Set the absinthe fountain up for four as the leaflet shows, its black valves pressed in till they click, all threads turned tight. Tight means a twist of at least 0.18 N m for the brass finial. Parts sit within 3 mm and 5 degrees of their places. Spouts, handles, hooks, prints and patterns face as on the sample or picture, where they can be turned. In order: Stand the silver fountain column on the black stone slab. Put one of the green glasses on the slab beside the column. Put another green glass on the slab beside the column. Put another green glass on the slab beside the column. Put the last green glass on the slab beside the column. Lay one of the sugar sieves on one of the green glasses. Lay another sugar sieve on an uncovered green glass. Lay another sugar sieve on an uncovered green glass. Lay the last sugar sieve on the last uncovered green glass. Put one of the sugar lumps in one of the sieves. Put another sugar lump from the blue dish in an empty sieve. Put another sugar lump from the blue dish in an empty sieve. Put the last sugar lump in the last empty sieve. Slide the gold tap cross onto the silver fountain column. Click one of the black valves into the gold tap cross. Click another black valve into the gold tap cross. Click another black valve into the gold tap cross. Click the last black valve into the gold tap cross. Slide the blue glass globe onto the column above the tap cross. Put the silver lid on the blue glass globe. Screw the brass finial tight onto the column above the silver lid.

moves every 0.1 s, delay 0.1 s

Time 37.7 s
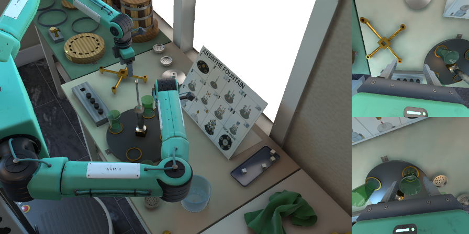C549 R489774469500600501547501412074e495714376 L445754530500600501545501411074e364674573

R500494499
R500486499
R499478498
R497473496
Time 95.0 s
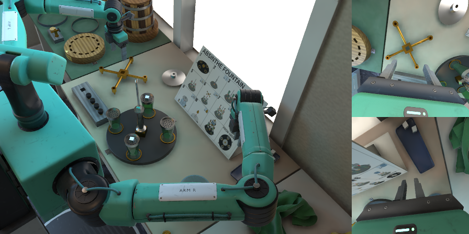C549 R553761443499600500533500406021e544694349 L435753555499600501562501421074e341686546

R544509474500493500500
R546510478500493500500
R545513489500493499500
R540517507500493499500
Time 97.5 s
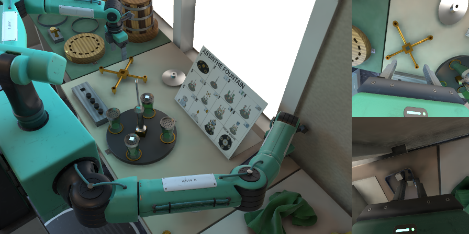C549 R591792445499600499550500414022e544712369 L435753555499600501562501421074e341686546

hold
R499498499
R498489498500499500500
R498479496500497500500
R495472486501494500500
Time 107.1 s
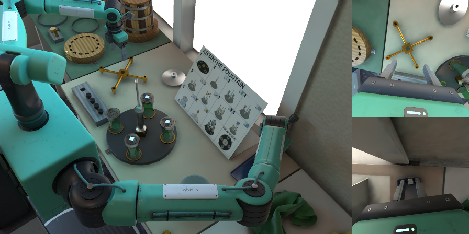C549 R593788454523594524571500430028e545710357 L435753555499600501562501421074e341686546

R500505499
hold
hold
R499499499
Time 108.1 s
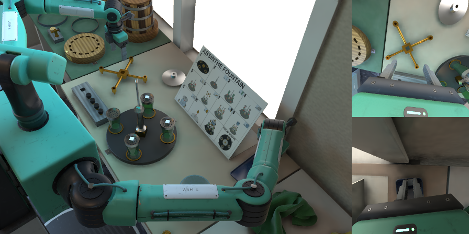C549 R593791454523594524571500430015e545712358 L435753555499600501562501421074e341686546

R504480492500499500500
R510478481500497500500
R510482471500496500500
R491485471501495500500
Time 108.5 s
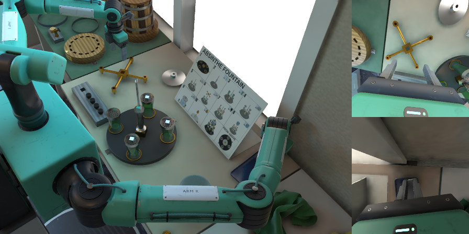C549 R596785450523594524573500431015e545709354 L435753555499600501562501421074e341686546

R467486478501494500500
R452486487500495500500e496488473 Le503501501
R446487495499495500500
R445487499499495500500
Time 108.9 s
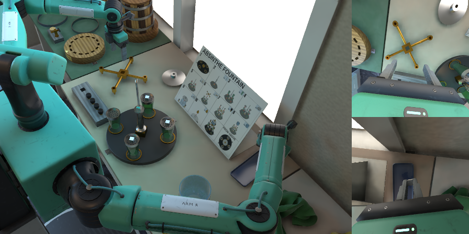C549 R588779440521594527577500437015e544705339 L435753554499600501562501421074e341686546

R445488500500495501500
R445489501500495501500
R445489502500495501500
R445488503500495500500
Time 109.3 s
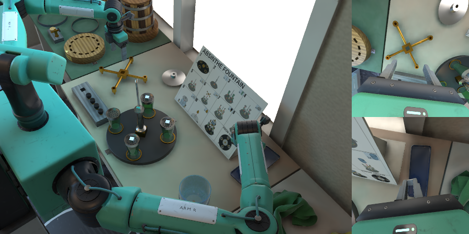C549 R564774440519594528582500443015e543703333 L435753555499600501562501421074e341686546

R445488503500495500500e501492505
R445488503500495501500
R446488504500495501500
R446489504500495500500
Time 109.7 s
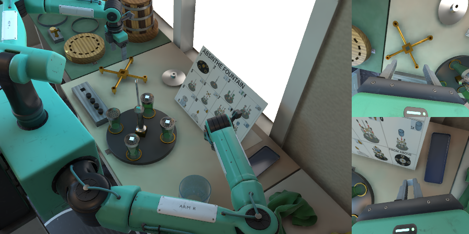C549 R537768441517594530586500450015e543700334 L435753555499600501562501421074e342686546

R446488504500495500500
R446488504500495501500e502492526
R446489505500495501500e502489530
R446489506500495500500
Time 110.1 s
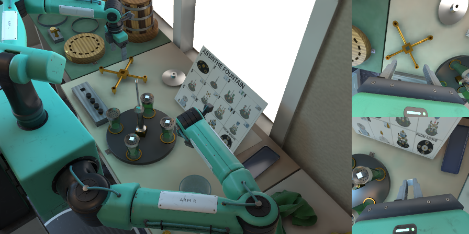C549 R514763443515594531590500456015e544697342 L435753555499600501562501421074e341686546

R446488507500495500500
R446489507500495500500
R446490508500495501500
R447490510500495501500
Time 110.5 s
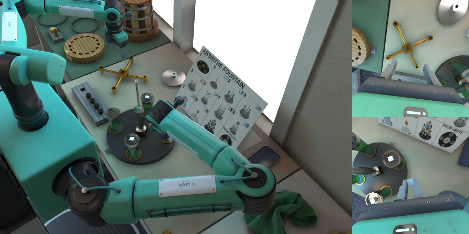C549 R490758446513594532593500463015e544692360 L435753555499600501562501421074e341687546

R448490511500495500500e488488557
R447490514500495500500e484486559
R448491516500495500500e480490559
R451492521500495500500e476492557
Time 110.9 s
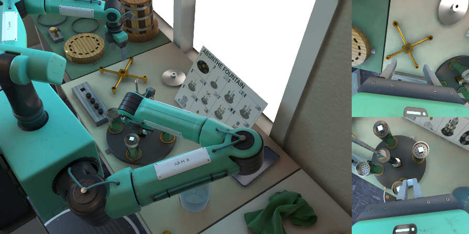C549 R469754450510594533595500469015e539687385 L435753555499600501562501421074e341687546

R454493525500495501500e472495554
R460496533500496501500e471497549
R467500540501496500500e473502543
R473504541501497500500
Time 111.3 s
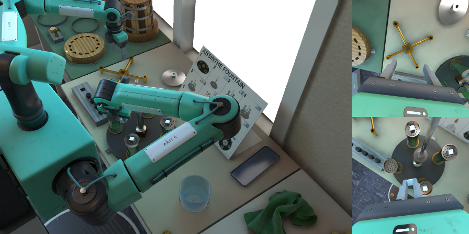C549 R446751463508594533597500476015e526684409 L434753555499600501562501421074e341686546

R479507537
R486512526
R492515515
R497510506
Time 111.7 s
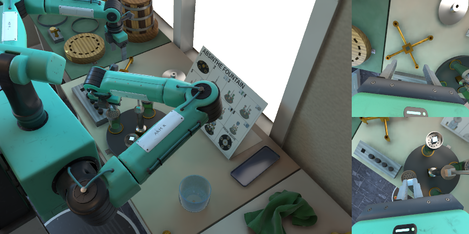C549 R436753477507594533598500479015e515687423 L434754555499600501562501421074e342686546

R500503500
hold
hold
hold
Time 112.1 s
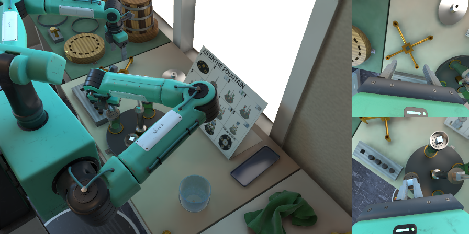C549 R435757480507594533598501479015e514689425 L435753555499600501562501421074e342686546

hold
hold
R501499498
hold
hold
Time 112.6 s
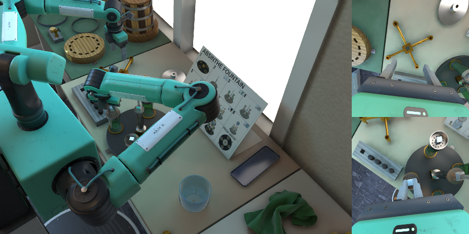C549 R435757480507594533598501479015e515689424 L434753555499600501562501421074e341686546

hold
R499505499500499500500
R499511499
R500512499
R500510499
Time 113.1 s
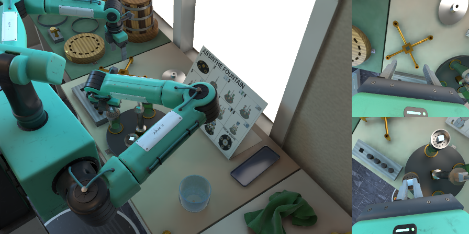C549 R435759480506594533598501480015e515690425 L434753555500600501562501421074e342687546

R500509498
R500508498
R500504499
hold
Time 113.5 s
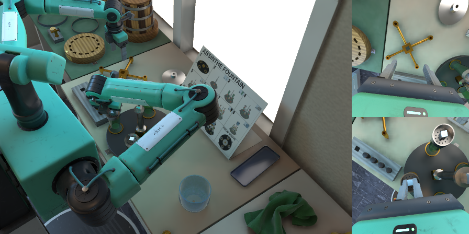C549 R435764480506594533598501480015e515693425 L434753555499600501562501421074e342686546

hold
R499500499500500500506
hold
hold
hold
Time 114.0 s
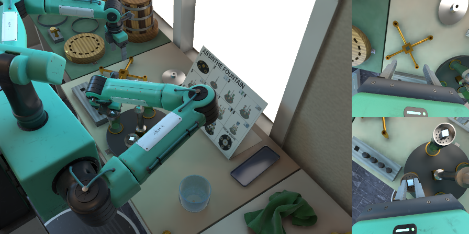C549 R435765480506594533598501480021e514693426 L434754555499600501562501421074e342687546

R500494498
R500484498500501500500
R500472498499502501500
R500463498498504501500
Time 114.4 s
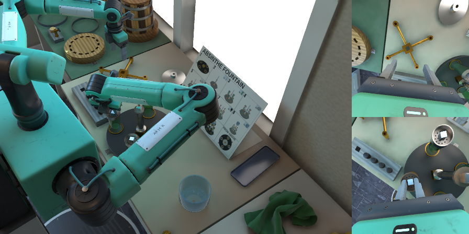C549 R435762480506594533598501479021e515691425 L435753555499600501562501421074e342686546

R501455497498506501500
R501450496498506502500
R507451490497506502500
R517456481497507502500
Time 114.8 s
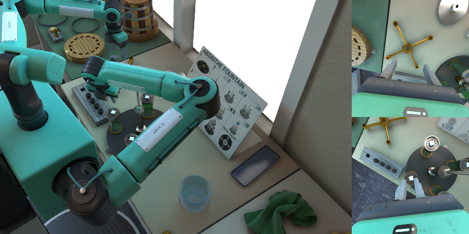C549 R435746480507595530596502473021e515681422 L434753555499600501562501421074e342686546

R527469472497507502500
R535485465497506502500
R538497463497506502500
R539503462497507502500
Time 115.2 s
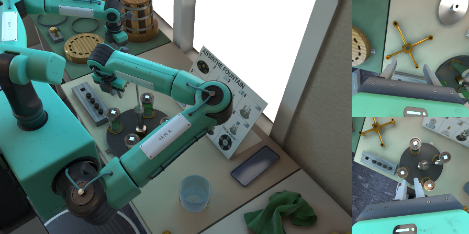C549 R447729469506597524593503463021e523676409 L434753555500600501562501421074e342686546

R538505461496507501500e527508452
R538505461496507501500e523508450
R538505461497507502500e521511446
R538505461497506502500e518513444
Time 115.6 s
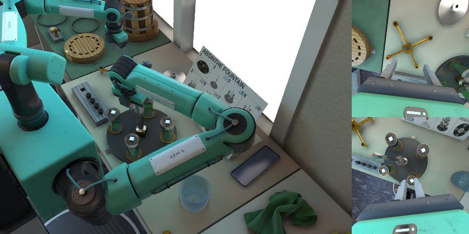C549 R464731453506598519588503453021e536679388 L434753555500600501562501421074e341687546

R538505461497506501500e514514443
R538505462497507501500e510514442
R538504462496507502500e506513440
R538503461496506502500
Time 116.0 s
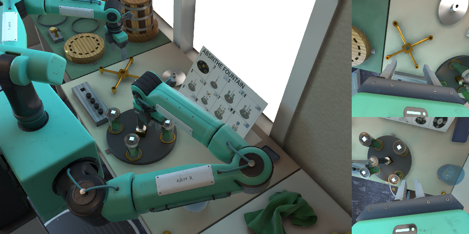C549 R479734438505599515584504445021e543685362 L435754555499600501562501421074e341687546

R538504461497506502500
R538504461497507501500
R537503461497507501500
R536503461497507501500e485510447
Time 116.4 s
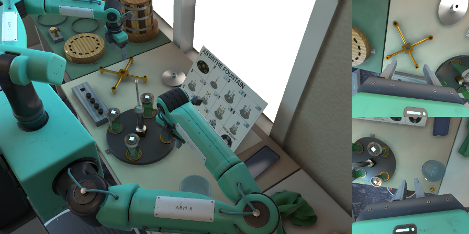C549 R497736422503599510578503437021e542692335 L435753555500600501562501421074e341687546

R537503461496507502500
R537502461496506502500
R537503461497506501500
R537504461497507501500
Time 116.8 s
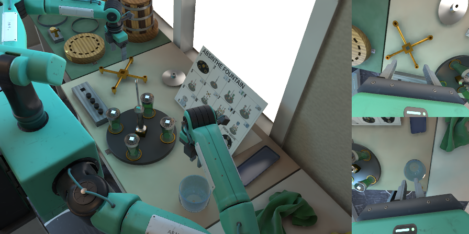C549 R516737403501600504570502429021e535697311 L435753555500600501562501421074e341687546

R535505462497505501500
R533506465498503500500
R527508472
R517513482
